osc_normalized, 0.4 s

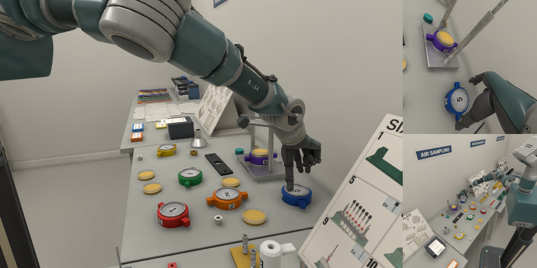R 534 -491 64, 4 -13 -99, 96 28 0, 96, tips 15 -10 124, 24 102 126, 6 104 125, -10 40 66, -22 39 59. Base. Camera -11 -833 388, 56 77 -31, 80 -60 -5

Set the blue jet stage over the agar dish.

[-0.006, 0.010, -0.042, 0.003, 0.001, 0.014, -0.93, 0.000, 0.032, 0.006, -0.001, -0.025, 0.005, 0.000, -0.023, 0.001, 0.000, 0.000, 0.000, 0.000, 0.000, 0.000, 0.000, 0.000, 0.000]
